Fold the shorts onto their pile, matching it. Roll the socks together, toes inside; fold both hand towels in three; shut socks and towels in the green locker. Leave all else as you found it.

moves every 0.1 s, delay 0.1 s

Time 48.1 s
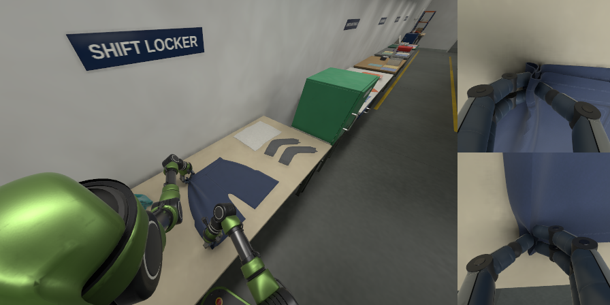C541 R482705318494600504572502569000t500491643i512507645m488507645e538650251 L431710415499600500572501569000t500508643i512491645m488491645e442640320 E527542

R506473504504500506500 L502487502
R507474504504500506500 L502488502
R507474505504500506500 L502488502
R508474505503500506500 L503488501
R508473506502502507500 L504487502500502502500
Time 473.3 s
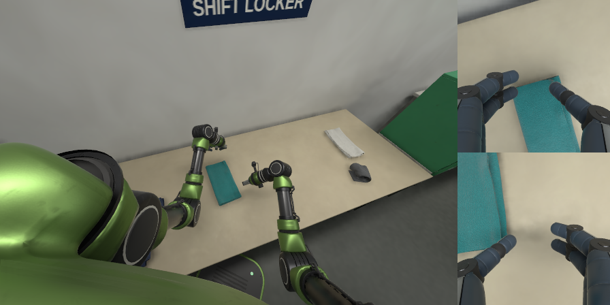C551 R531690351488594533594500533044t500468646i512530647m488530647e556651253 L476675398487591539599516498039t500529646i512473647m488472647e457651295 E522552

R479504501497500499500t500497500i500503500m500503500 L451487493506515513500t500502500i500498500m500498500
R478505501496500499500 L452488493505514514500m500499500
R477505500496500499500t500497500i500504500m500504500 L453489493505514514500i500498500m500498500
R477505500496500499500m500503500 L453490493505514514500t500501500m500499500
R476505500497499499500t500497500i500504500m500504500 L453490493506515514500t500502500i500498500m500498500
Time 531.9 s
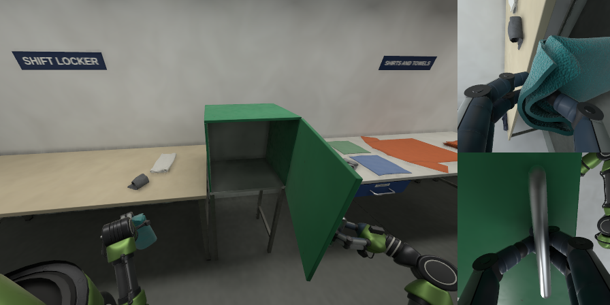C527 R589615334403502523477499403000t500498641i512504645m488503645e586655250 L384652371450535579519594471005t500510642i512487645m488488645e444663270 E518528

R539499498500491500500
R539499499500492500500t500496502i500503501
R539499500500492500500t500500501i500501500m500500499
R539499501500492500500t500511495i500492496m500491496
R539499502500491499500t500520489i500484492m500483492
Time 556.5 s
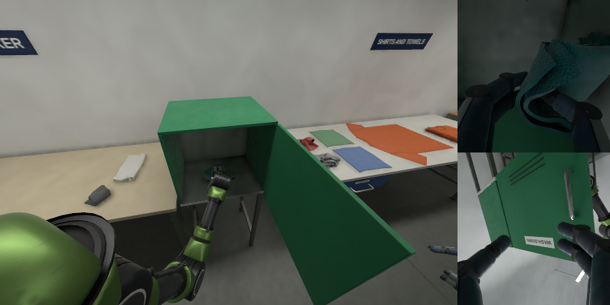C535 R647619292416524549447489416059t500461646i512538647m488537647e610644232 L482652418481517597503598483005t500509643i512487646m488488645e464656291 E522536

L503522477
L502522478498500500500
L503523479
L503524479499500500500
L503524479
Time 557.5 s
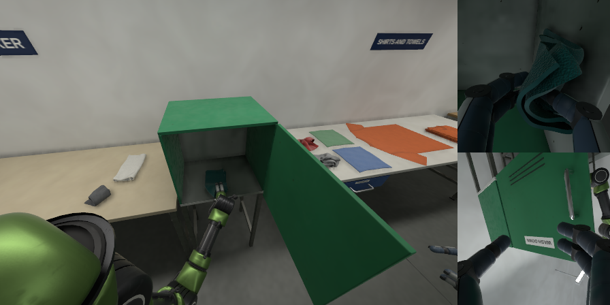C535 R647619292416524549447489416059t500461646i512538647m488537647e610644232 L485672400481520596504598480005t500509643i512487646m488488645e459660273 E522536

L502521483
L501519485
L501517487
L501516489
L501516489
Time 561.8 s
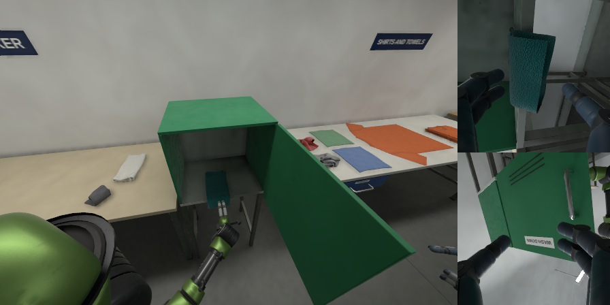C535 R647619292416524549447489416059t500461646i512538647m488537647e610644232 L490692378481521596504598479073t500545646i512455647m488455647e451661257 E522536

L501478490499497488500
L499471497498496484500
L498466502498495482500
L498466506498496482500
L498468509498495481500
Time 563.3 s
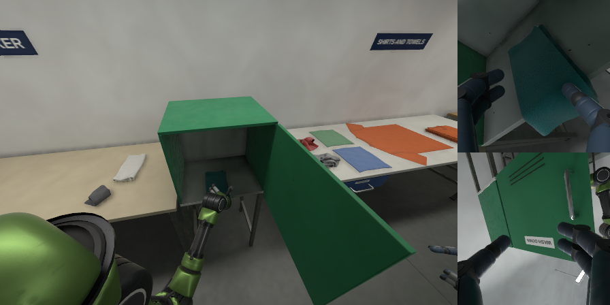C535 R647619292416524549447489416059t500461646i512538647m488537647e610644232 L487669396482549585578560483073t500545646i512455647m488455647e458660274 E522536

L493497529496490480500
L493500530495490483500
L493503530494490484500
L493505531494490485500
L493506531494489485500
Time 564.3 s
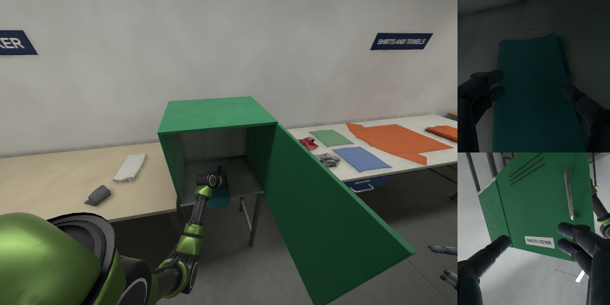C535 R647619292416524549447489416059t500461646i512538647m488537647e610644232 L482673420486569571599516504073t500545646i512455647m488456647e459654297 E522536

L496514514498497496500t500496500i500503500m500503500
L497515511498498497500t500499500i500501500m500501500
L497516510498498497500t500496500i500503500m500503500
L497515509498498497500t500501500i500500499m500500499
L497511506i500500499m500499500
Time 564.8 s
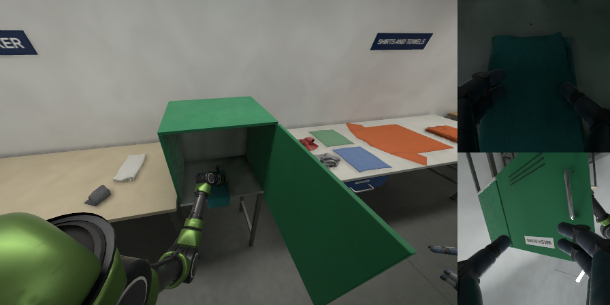C535 R647619292416524549447489416059t500461646i512538647m488537647e610644232 L481680425487572568599511508067t500543646i512458647m488458647e459652301 E522536

Li500499500m500499500
L499501500
hold
hold
Lt500500499
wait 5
L499500500499500500500
hold
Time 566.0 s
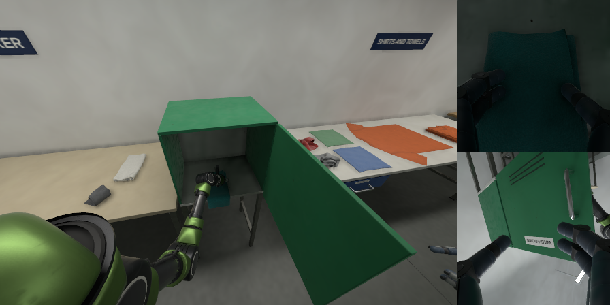C535 R647619292416524549447489416059t500461646i512538647m488537647e610644232 L480681426487573567599510508070t500544645i512457647m488457647e459651302 E522536

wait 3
Lt500500501
hold
hold
L499500499
hold
hold
L498500502
L498500507t500501499
L497499512
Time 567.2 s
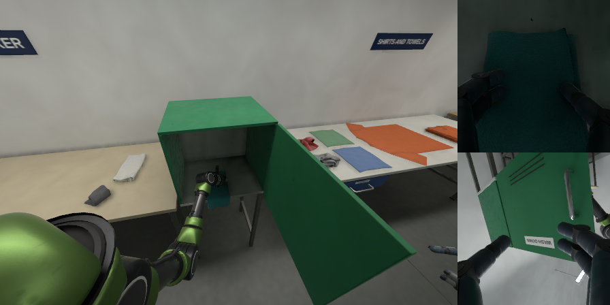C535 R647619292416524549447489416059t500461646i512538647m488537647e610644232 L480682426487573567599511508070t500544646i512457647m488457647e459651303 E522536

L496499515
L496500516
L496500516
L496500516
L496499515
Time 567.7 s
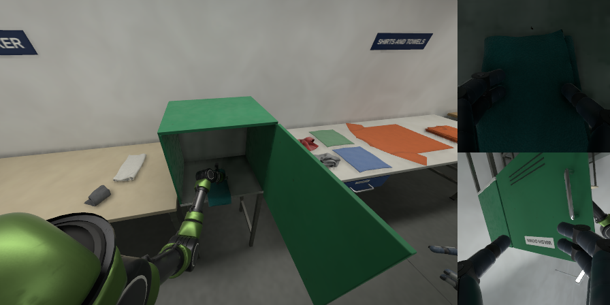C535 R647619292416524549447489416059t500461646i512538647m488537647e610644232 L479682433487573567599511508071t500545645i512457647m488457647e459648309 E522536

L496499515t500499501
L496499516
L495500516
L495500516
L496500515
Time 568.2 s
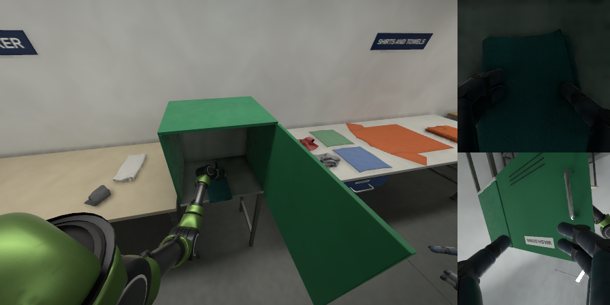C535 R647619291416524549447489416059t500461646i512538647m488537647e610644232 L478682439487573567599511508070t500544646i512457647m488457647e459643315 E522536

L496499515
L496500515
L496499516
L496500515
L496499516
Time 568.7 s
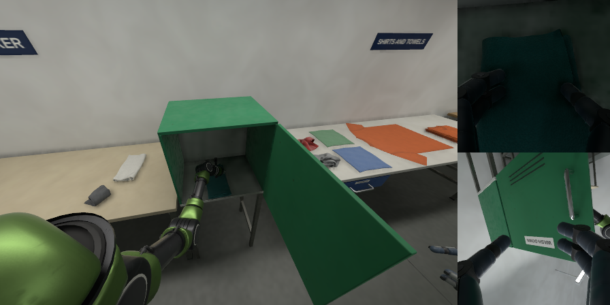C535 R647619291416524549447489416059t500461646i512538647m488537647e610644232 L476682446487573567599510508070t500544646i512457647m488457647e459638322 E522536

L496500515
L496499516t500500499
L497499512
L497499508
Lt500501500
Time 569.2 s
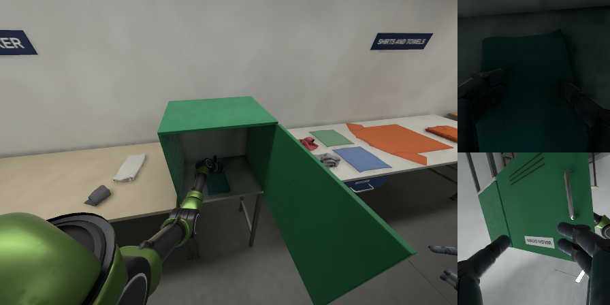C535 R647619291416524549447489416059t500461646i512538647m488537647e610644232 L475682452487573567599510508070t500544645i512457647m488457647e459633328 E522536

hold
hold
R502506498496505503500t500498500i500501500m500502500 L500495498t500501500m500499500
R505514498493510506500i500502500 L500490496t500502500i500499500
R508520497490514508500t500498500m500502500 L500486495
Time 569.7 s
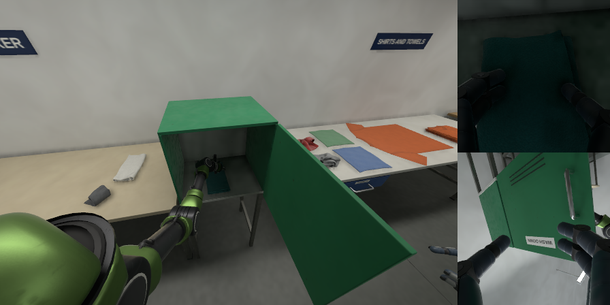C535 R648621291418523552444485418061t500460646i512538647m488539647e609644231 L475681453487573567599511508071t500545645i512457647m488457647e458633328 E522536

R508522497489515509500t500498500i500503500m500502500 L500484495i500498500m500498500
R508521496489516509500m500502500 L500484495
R508521497489516509500t500498500i500503500m500503500 L500484495
R508522497489516509500m500502500 L501485492
R509522496489515509500i500501500 L501486487501501501500t500503500i500497500m500497500
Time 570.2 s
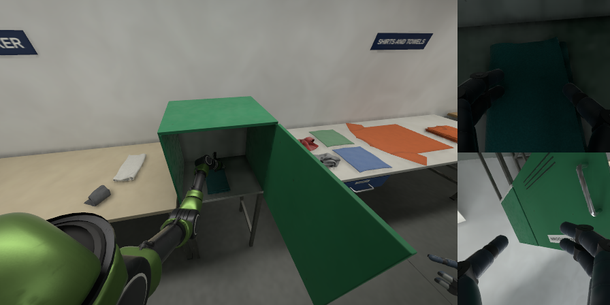C535 R652630291428522566431465436066t500458646i512542647m488541647e603648228 L476675451487573567599511508074t500546645i512455647m488455647e459635326 E522536

R509523495489516509500t500499500 L503489477501504503500
R509523493490516508500 L504491467502508507500t500503500i500497500m500497500
R509524492490517508500 L506493457502511509500t500502500i500497500m500497500
R510524491490517508500 L507494450502512511500t500503500i500496500m500496500
R510525491490517508500 L508495446502512511500t500503500
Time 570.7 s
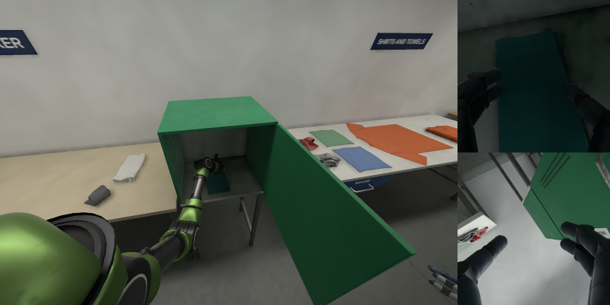C535 R657640289442525578424448460067t500457646i512542647m488542647e597652226 L478671437488570570598519498082t500550645i512451647m488451647e459644314 E522536

R510525491490516507500 L508496446502512511500t500504500i500497500m500497500
R510525491491516507500 L507496447502512511500i500497500m500497500
R509523490491516507500 L507496450502512511500t500503500i500497500m500497500
R508522489491516507500 L507497454502513511500
R507521488492515506500 L506498458502514512500t500502500i500498500m500498500
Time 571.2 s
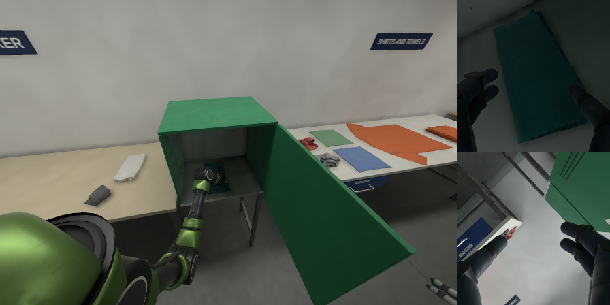C535 R662651285458530586425436486067t500457646i512542647m488542647e592654224 L481669416490566574592535482091t500554645i512447647m488447647e459654297 E522536

R507520487493514504500 L506498462502514513500
R507520486493514504500 L505498465502514513500t500502500i500498500m500498500
R507519486493514504500 L505498466502514513500
R507520486493514504500 L505499467502514513500t500502500i500498500m500498500
R507519486494514504500 L505499467502514513500t500502500i500498500
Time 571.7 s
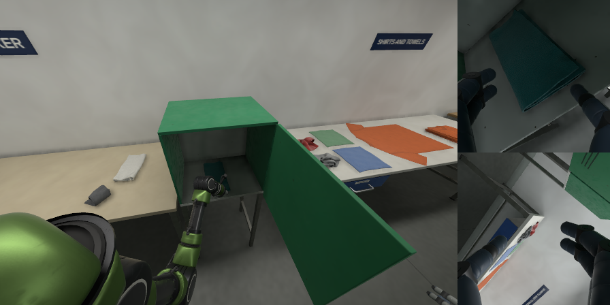C535 R665660280474537589428431508067t500457646i512542647m488542647e587656223 L484668401493562578578552465095t500557645i512444647m488444647e459658286 E522536

R506519486494514504500 L505499467502514513500t500502500i500497500m500498500
R506519485494514504500 L505499468502514513500t500502500i500498500m500498500
R506519484493514504500 L505498470503515512500t500502500i500498500m500497500
R505518483493514503500 L504499473503514512500
R504517482493514503500 L504499476503514512500t500502500i500498500m500498500
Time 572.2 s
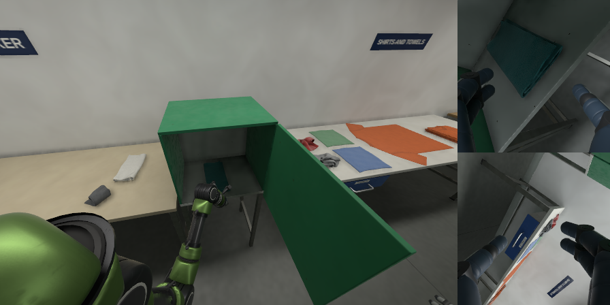C535 R669668274490544589436428528067t500457646i512542647m488542647e582658222 L487668389499558581559566453101t500559645i512442647m488441647e458660276 E522536

R503516481494514502500 L504500479503514512500
R503517480494514502500 L503500481503514512500t500502500i500498500m500498500
R503516479494514502500 L503500482503514512500
R503516479494513502500 L504500482503515513500t500502500i500498500m500498500
R503516479494513502500 L504500482503514513500
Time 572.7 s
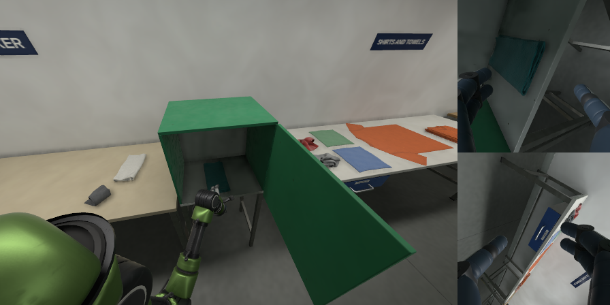C535 R671676266506552585446430546067t500457646i512542647m488542647e576659221 L489668381506555583535577447105t500562645i512439647m488439647e457661269 E522536

R503516479494513502500 L503500482503514513500t500502500i500498500m500498500
R503516479494514501500 L504499482503514512500
R503515480494513501500 L503500483503514511500
R502511486495510501500 L502499488502510508500
hold
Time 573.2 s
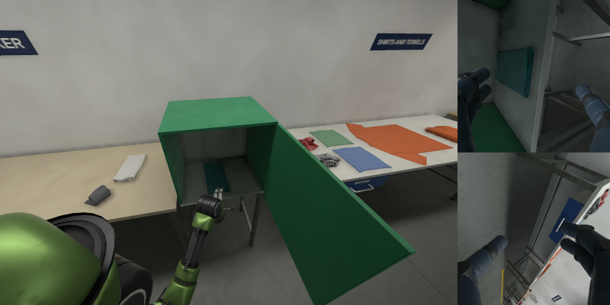C535 R673683258520559578457433561067t500457646i512542647m488542647e571660221 L491668374513553584511583446109t500564645i512438647m488437647e455661264 E522536

hold
hold
hold
R499498499
R499494499e500495500 L499495499e500495499
R499486499e500487500 L499487499e500487499
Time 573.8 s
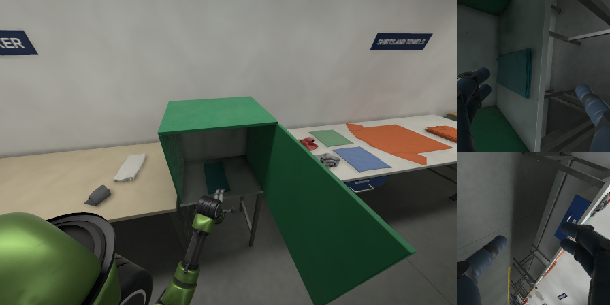C535 R673683257521560577459434563067t500457646i512542647m488542647e571660221 L491668374513553584509583445109t500564645i512438647m488437647e455661264 E522536

R500477499e501479500 L499477499e500479500
R499469499e501474500 L499470499e501474502
R499466499e502473500 L499466500e501473503
R499468499e501473500 L499469500e501473502
R499472500e500473500 L499472500e500473500
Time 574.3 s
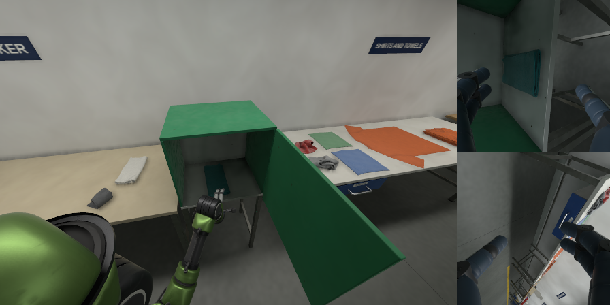C535 R673681257521560577459434563067t500457646i512542647m488542647e572659221 L491666374513553584509583446109t500564645i512438647m488437647e455660265 E522536

R499475500e499473500 L499476499e499473498
R499480500e498474500 L499480499e499474496
hold
hold
hold
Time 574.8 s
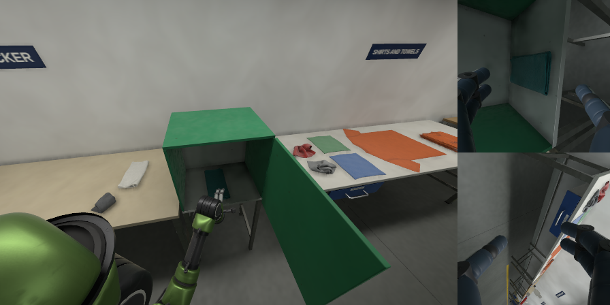C535 R673683257521560577459434563067t500457646i512542647m488542647e571660221 L491668374513553584509583445109t500564645i512438647m488437647e455661264 E522536

hold
hold
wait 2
B497504500
B493511501
B487519502
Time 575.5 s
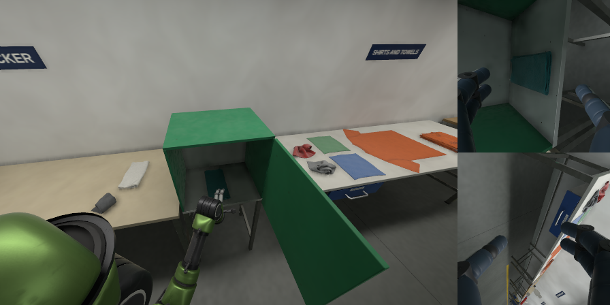C535 R673684257521560577459434563067t500457646i512542647m488542647e569660221 L491668373513553584509583445109t500564645i512438647m488437647e453661263 E522536

B482526503
B477534504
B473540505
B469546505
B466550505
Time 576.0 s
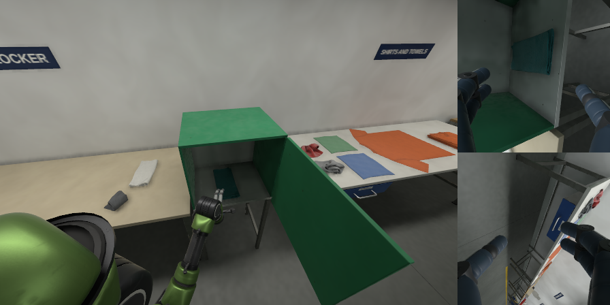C535 R673683257521560577459434563067t500457646i512542647m488542647e567660220 L490668373513553584509583446109t500564645i512438647m488437647e451661263 E522536

B463554506
B461557506
R499498499 B459560506
B459561506
B458561507
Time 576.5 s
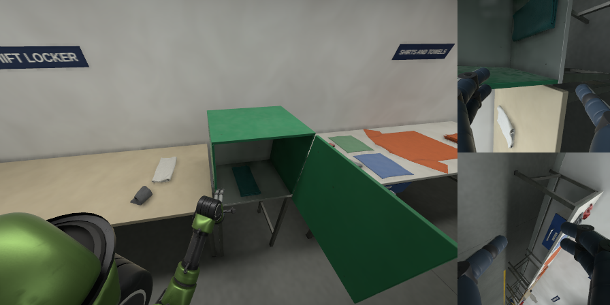C535 R673683257521560577459434563067t500457646i512542647m488542647e567660220 L491668373513553584509583446109t500564645i512438647m488437647e451661263 E522536

B459560507
B460559507
B462556506
B464553506
B467548505
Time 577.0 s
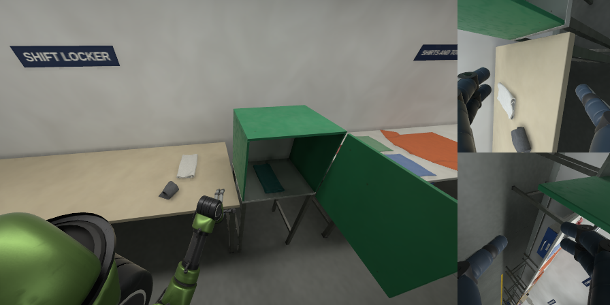C535 R674683257521560577459434563067t500457646i512542647m488542647e569660220 L491668374514553584509583445109t500564645i512438647m488437647e452661263 E522536

B471543505
B475536504
B480530503
B484523502
B490516502
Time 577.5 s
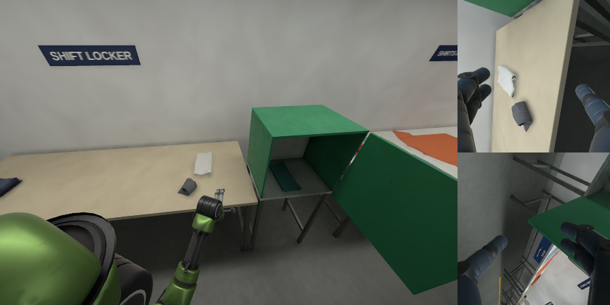C535 R674683257521560577459434563067t500457646i512542647m488542647e571660221 L492668374514553584509583446109t500564645i512438647m488437647e455661264 E522536

B495508501
hold
hold
hold
hold
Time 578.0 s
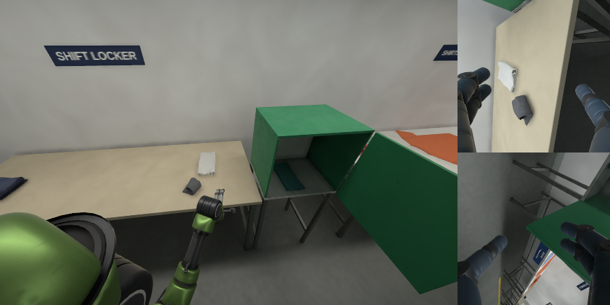C535 R673683257521560577459434563067t500457646i512542647m488542647e571660221 L491668374513553584509583445109t500564645i512438647m488437647e455661264 E522536

hold
hold
hold
hold
R497500505499499499500 L508500497501505503500t500502500i500498499m500498499
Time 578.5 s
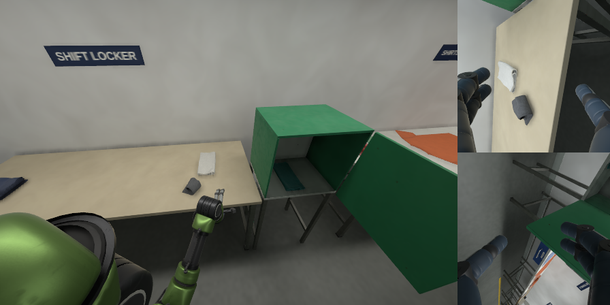C535 R673683257521560577459434563067t500457646i512542647m488542647e571660221 L491668374513553584509583445109t500564645i512438647m488437647e455661264 E522536

R493500511497498498500 L517500495503510507500t500503500i500496499m500497499
R490501516496497497500 L524500493504515510500t500503500i500497500m500497500
R489501518495497497500 L526500493504516510500t500503500i500496500m500496500
R490501518495497497500 L526500493504517510500i500498500
R490501519495497497500 L526500493504517510500t500503500i500497500m500498500
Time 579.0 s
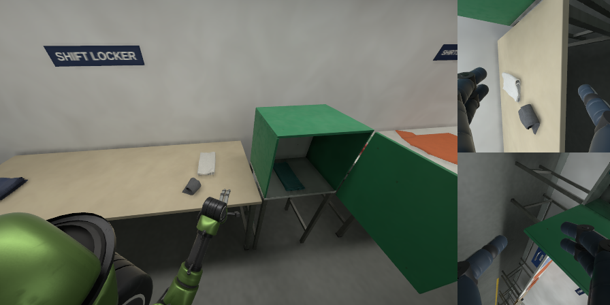C535 R671684262520563575455438564067t500457646i512542647m488542647e568660222 L499668372521552583492586449118t500568645i512433646m488433646e456661264 E522536

R490501518496497497500 L526500493504517511500t500502500i500498500
R489501518496498497500 L526500493504516511500t500503500i500497500m500498500
R489501518496498497500 L526500492504516510500m500498500
R489501518495497497500 L526500491504516510500t500501500
R489500517496497497500 L525501490504516510500
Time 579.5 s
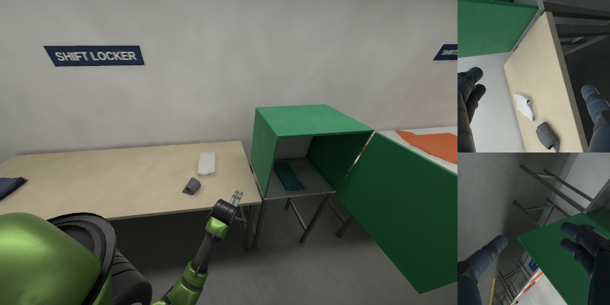C535 R667685270521567571450444567067t500457646i512542647m488542647e565661222 L510668369532551579467585459125t500572645i512429646m488430646e457661266 E522536

R489499516496497497500 L525501489504516511500
R488499516496497496500 L525502487504516511500
R488499516496496496500 L524502486504516511500
R488498516496496496500 L524502486503516511500
R488498516497497496500 L524502486503516511500
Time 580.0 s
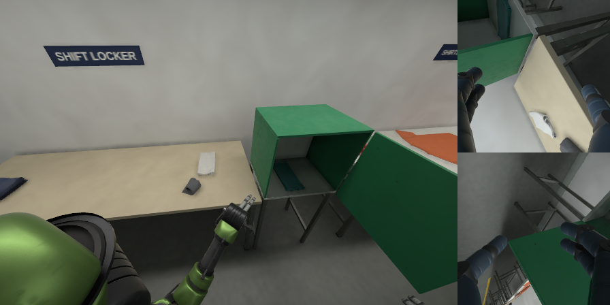C535 R662685277521570568444451567067t500457646i512542647m488542647e563661222 L522669364542553574446580473126t500572645i512429646m488429646e458661266 E522536

R487498516497497496500 L524502486503517511500
R487499516497497495500 L524503485504517511500
R488498515496497495500 L523502485504516511500
R487498515496496495500 L523502484504516511500
R487497515497496496500 L522502484504516511500
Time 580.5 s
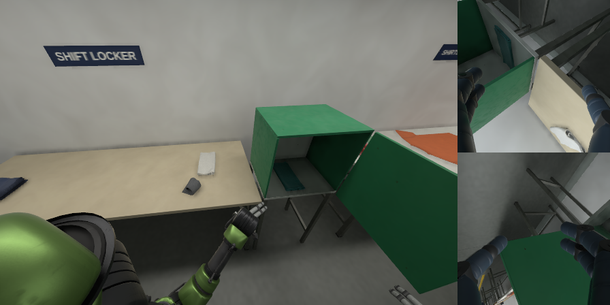C535 R657684283522573565438459567067t500457646i512542647m488542647e560661222 L532670358549557566429570492126t500572645i512429646m488429646e461661268 E522536

R486497515497496495500 L520503483504516511500
R486496514498497495500 L519503482504515512500
R486495514498497494500 L518502480504515512500
R486495513498496495500 L518502480504515512500
R486495513498496495500 L518502480504515511500
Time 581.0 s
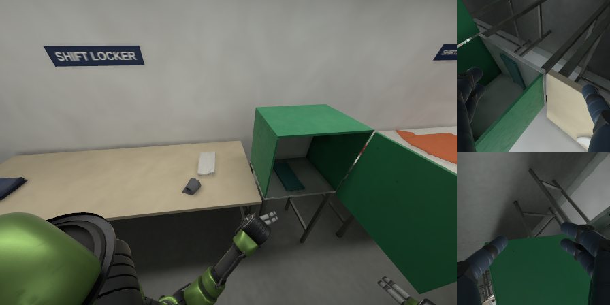C535 R652683290525574563432466566067t500457646i512542647m488542647e557661221 L541672351553563557419557512126t500572645i512429646m488429646e463660268 E522536

R486495513497496495500 L518503480503515511500
R486495514497496494500 L518503480503515512500
R486495514498496494500 L517502480504516512500
R486495513498496494500 L517502480504516512500
R485494512498496495500 L515502479504515512500
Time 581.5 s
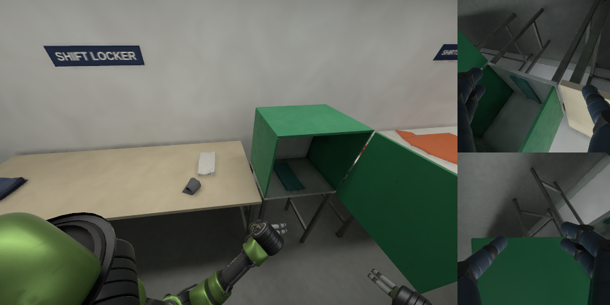C535 R647682295527574562426474563067t500457646i512542647m488542647e555661219 L549673343553569549415541534126t500572645i512429646m488429646e466660268 E522536

R484493512499496495500 L514501478504514512500
R484493512499496494500 L513501478505514512500
R484493511499496494500 L512501478505514512500
R485492511499496494500 L511501478505514512500
R485492511499496494500 L511501478504514512500
